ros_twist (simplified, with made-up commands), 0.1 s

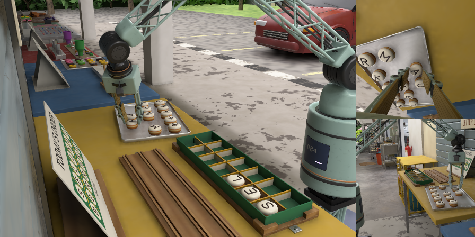R 834 -327 45, -23 -35 -91, 83 -55 0, 48. Camera 1198 912 532, -39 -85 -36, -91 42 -1

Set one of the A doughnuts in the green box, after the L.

twist: {linear: {x: -0.001, y: 0.000, z: 0.079}, angular: {x: 0.00, y: 0.00, z: 0.00}}
gripper: {position: 0.048}
